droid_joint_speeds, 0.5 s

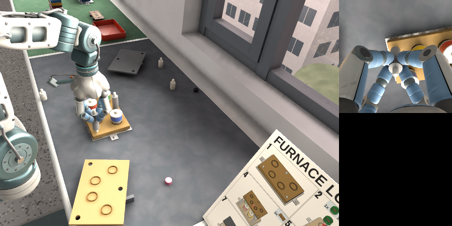R joints 62 -92 -5 124 0 62 -3, 379 -3 94, 0 0 -100, 83 56 0, 16, tips 0 -17 157, 17 0 156, 0 18 157, -18 0 157. Torso joints 586. Base. Camera 245 -673 667, 40 65 -64, 88 -48 6

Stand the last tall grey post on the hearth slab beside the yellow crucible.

[0.00, 0.00, 0.04, 0.05, 0.00, -0.09, 0.00, 0.99, 0.000, 0.000, 0.000, 0.000, 0.000, 0.000, 0.000, 0.000, 0.000, 0.000, 0.000, 0.000, 0.000, 0.000, 0.000, 0.000]
